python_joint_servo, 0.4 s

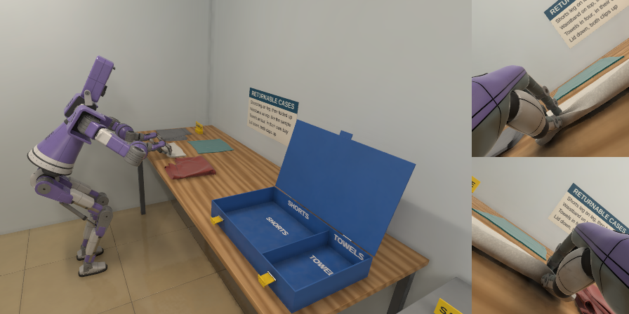R joints 89 47 -89 125 -22 -79 93, 561 -108 27, 66 -1 -75, 75 2 66, 1, tips 16 43 122, 19 60 126, 4 58 126, -13 52 121. L joints 84 42 -83 123 -23 -78 88, 563 80 27, 66 -1 -75, -75 4 -66, 0, tips 19 -42 123, 26 -57 127, 4 -54 125, -13 -49 122. Torso joints 320. Base. Camera -33 -1996 789, 48 80 -37, 87 -50 6
right.servo_j([1.557, 0.812, -1.558, 2.175, -0.392, -1.370, 1.624])
right.gripper.move(0.001)
right.move_thumb(0.016, 0.043, 0.122)
right.move_index(0.019, 0.060, 0.126)
right.move_middle(0.004, 0.058, 0.126)
right.move_ring(-0.013, 0.052, 0.121)
left.servo_j([1.471, 0.731, -1.456, 2.144, -0.408, -1.362, 1.532])
left.gripper.move(0.000)
left.move_thumb(0.019, -0.042, 0.123)
left.move_index(0.026, -0.057, 0.127)
left.move_middle(0.004, -0.054, 0.125)
left.move_ring(-0.013, -0.049, 0.122)
torso.move(0.320)
base.move(0.000, 0.000, 0.000)

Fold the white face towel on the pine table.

right.servo_j([1.557, 0.811, -1.557, 2.178, -0.391, -1.375, 1.621])
right.gripper.move(0.014)
right.move_thumb(0.015, 0.032, 0.125)
right.move_index(0.021, 0.060, 0.125)
right.move_middle(0.004, 0.061, 0.125)
right.move_ring(-0.013, 0.060, 0.121)
left.servo_j([1.472, 0.728, -1.457, 2.147, -0.410, -1.367, 1.528])
left.gripper.move(0.011)
left.move_thumb(0.014, -0.034, 0.125)
left.move_index(0.021, -0.057, 0.125)
left.move_middle(0.004, -0.059, 0.126)
left.move_ring(-0.013, -0.058, 0.122)
